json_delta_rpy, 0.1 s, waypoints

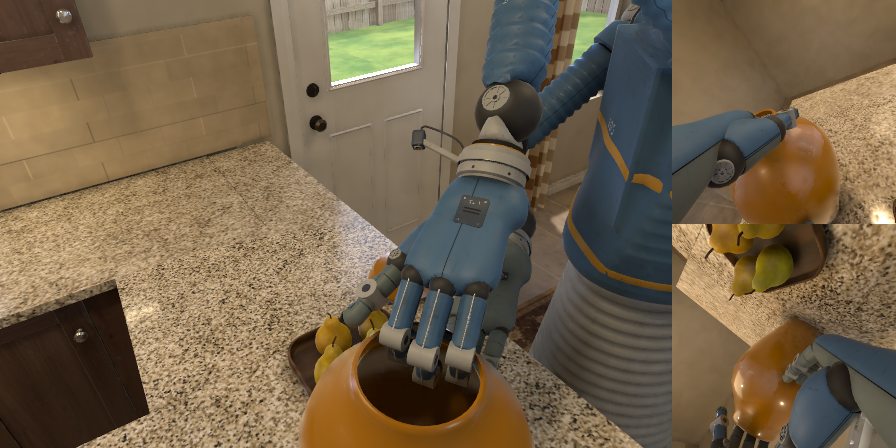R 440 579 259, 18 81 56, 10 55 -83, 153, tips 27 -18 196, 36 154 202, 7 168 200, -22 168 194. L 469 670 275, 4 13 -99, -22 -96 -14, 0, tips 106 -152 127, 41 -128 167, 8 -136 178, -24 -126 169. Camera 439 1124 756, 27 -80 -54, -96 -27 -7

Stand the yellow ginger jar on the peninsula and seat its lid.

{"right": {"position": {"x": -0.6, "y": -6.2, "z": -2.0}, "rotation": {"roll": 1.9, "pitch": -0.4, "yaw": 0.2}, "grip": 1.00, "thumb": {"thumb_x": -0.2, "thumb_y": 0.4, "thumb_z": 0.1}, "index": {"index_x": 0.0, "index_y": 4.0, "index_z": -1.3}, "middle": {"middle_x": 0.0, "middle_y": 1.3, "middle_z": 0.0}, "ring": {"ring_x": -0.1, "ring_y": -0.1, "ring_z": 0.0}}, "left": {"position": {"x": 1.9, "y": 7.0, "z": -6.0}, "rotation": {"roll": 2.2, "pitch": -0.3, "yaw": 0.4}, "thumb": {"thumb_x": -0.5, "thumb_y": 0.6, "thumb_z": -0.2}, "index": {"index_x": 0.9, "index_y": 4.5, "index_z": -2.4}, "middle": {"middle_x": 0.2, "middle_y": -0.2, "middle_z": -0.7}, "ring": {"ring_x": 0.1, "ring_y": 2.5, "ring_z": -0.7}}}
